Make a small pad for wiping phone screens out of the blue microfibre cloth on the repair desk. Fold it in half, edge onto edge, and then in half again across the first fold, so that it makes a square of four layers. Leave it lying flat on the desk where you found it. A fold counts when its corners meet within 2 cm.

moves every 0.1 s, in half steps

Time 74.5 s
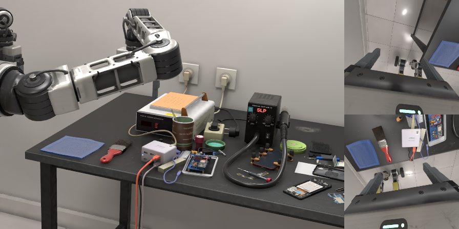C518 R476613650500600500594500466110e496570581 L364627706500600500594500466110e303583668

R500500500500500500460
R472504514500500500460
R428512538500500500460
R398520552500502500463
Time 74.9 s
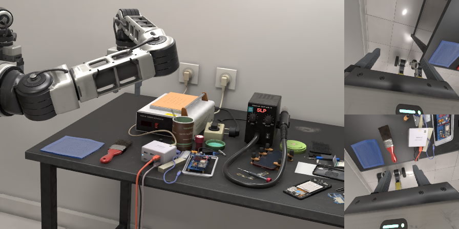C518 R466615655500600500594500466044e494569586 L364627706500600500594500466110e303583668

R392524555
R394528554e452490577
R394532554
R398540552
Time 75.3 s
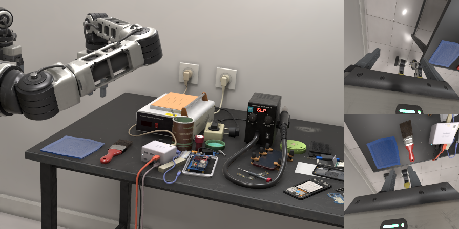C518 R443622667500600500594500465034e483568604 L364627706500600500594500466110e303583668

R402548549500502500500
R405556547
R407566547
R417578543
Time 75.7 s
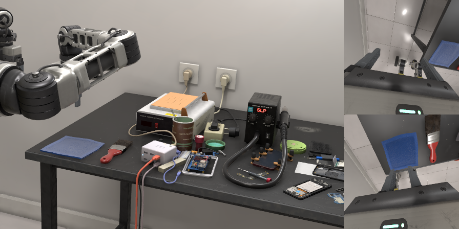C518 R422635677500600499593499465034e468573619 L364627706500600500594500466110e303583668

R428588538502502502500e438540547
R445584529
R464572519
R481546511
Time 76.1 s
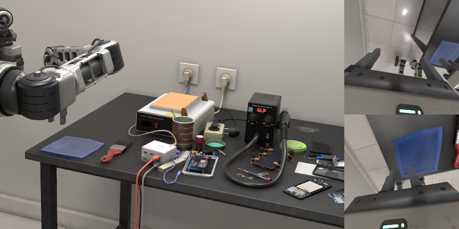C518 R412652682500600500593500464034e457582627 L364627706500600500594500466110e303583668

R495518505
hold
R500500500
hold
R500522500
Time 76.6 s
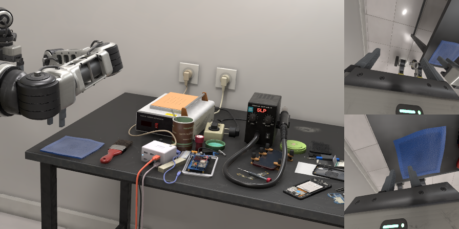C518 R411653683500600500593500464034e456583628 L364627706500600500594500466110e303583668

R500556502
R500572502
R500562502
R500544500
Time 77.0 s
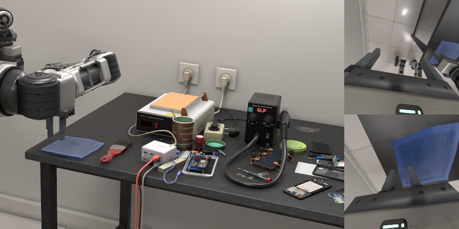C518 R411665683499600500593500464034e454590629 L364627706500600500594500466110e303583668

R500532500
R500520500
hold
hold
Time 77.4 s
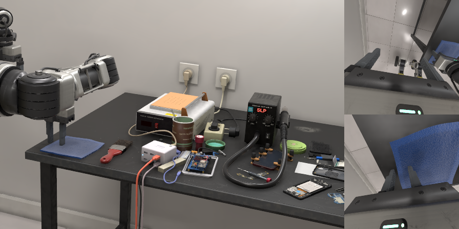C518 R411669683500600500593500464034e454592629 L364627706500600500594500466110e303583668

R500506500500500500492
R500502500
R498502500500500502492
hold
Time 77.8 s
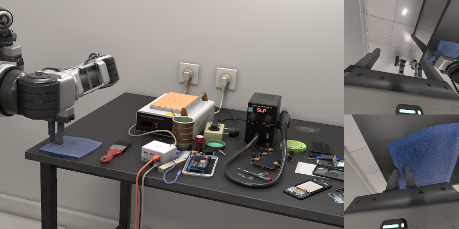C518 R411668683500600500593500464019e454592629 L364627706500600500594500466110e303583668

R498504500500500502492
hold
R500502500500500500495
hold
